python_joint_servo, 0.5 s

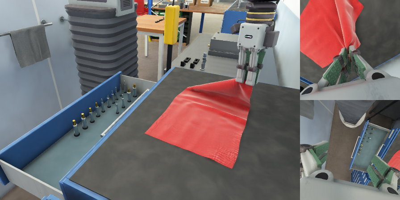R joints 118 14 -81 91 -62 104 -97, 423 75 626, 0 0 -100, 0 100 0, 112. L joints 82 79 -83 49 87 -83 35, 484 844 323, 6 7 -100, -91 42 -2, 8. Torso joints 473. Camera 1079 810 565, -77 -35 -52, -42 91 1
right.servo_j([2.062, 0.236, -1.411, 1.593, -1.075, 1.811, -1.686])
right.gripper.move(0.112)
left.servo_j([1.423, 1.386, -1.440, 0.864, 1.527, -1.455, 0.620])
left.gripper.move(0.008)
torso.move(0.473)

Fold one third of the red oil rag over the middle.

left.servo_j([1.384, 1.341, -1.435, 0.832, 1.529, -1.360, 0.566])
